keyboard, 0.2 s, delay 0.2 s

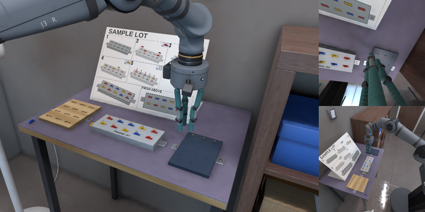R 94 385 617, 3 100 3, 82 -4 57, 22. Base. Camera 441, 2 46 89, 100 -4 0

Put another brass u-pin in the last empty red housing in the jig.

> d4 f5 s1
